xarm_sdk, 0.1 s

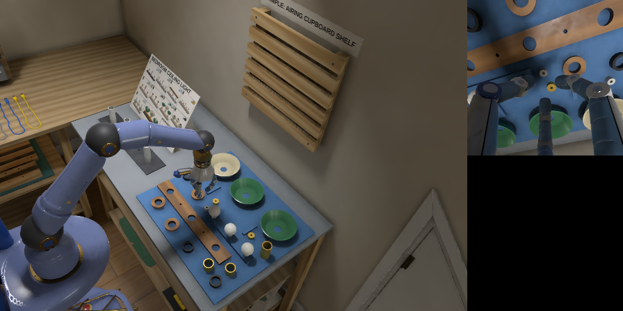R 587 -26 135, -1 1 -100, 72 70 0, 32, tips 0 -24 146, 21 12 146, -21 12 146. Base. Camera 100 -765 1200, 46 54 -70, 81 -58 8
arm.set_servo_cartesian([586.9, -26.3, 135.5, 179.8, -0.6, 134.3])
arm.set_gripper_position(191)
arm.move_thumb(0.0, -24.1, 146.2)
arm.move_index(20.7, 12.1, 145.9)
arm.move_middle(-20.7, 12.1, 145.9)
base.move(0.0, 0.0, 0.0)

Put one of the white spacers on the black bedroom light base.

arm.set_servo_cartesian([602.6, -32.3, 111.2, 179.3, -0.1, 130.8])
arm.set_gripper_position(200)
arm.move_thumb(0.0, -24.4, 146.3)
arm.move_index(21.4, 12.5, 146.1)
arm.move_middle(-21.4, 12.5, 146.1)
